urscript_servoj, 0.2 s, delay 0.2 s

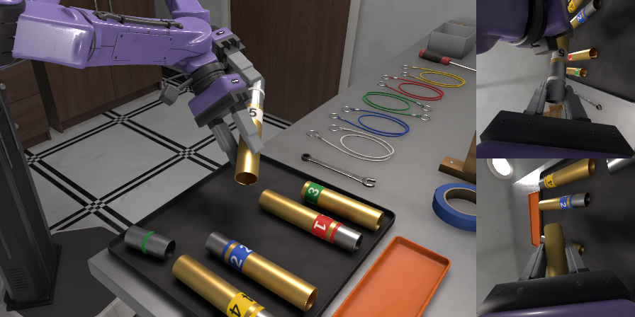R joints 73 81 84 121 -1 104 151, 463 -469 148, 34 -62 -71, -60 44 -67, 38. L joints 80 -11 73 69 -1 20 -14, 507 -321 198, 42 -84 -33, -3 35 -93, 35. Torso joints 816. Camera 322 -1074 553, 17 81 -56, 98 -21 0
servoj([1.2777, 1.4218, 1.4587, 2.1077, -0.0145, 1.8139, 2.6366]) # right
rq_move(153) # right
servoj([1.3902, -0.1874, 1.2676, 1.1958, -0.0261, 0.3444, -0.2511]) # left
rq_move(161) # left
set_torso([0.816])

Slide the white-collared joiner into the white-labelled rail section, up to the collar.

servoj([1.2782, 1.4244, 1.4599, 2.1128, -0.0142, 1.8120, 2.6382]) # right
rq_move(180) # right
servoj([1.3708, -0.2305, 1.2668, 1.1471, -0.0318, 0.3417, -0.2498]) # left
rq_move(188) # left
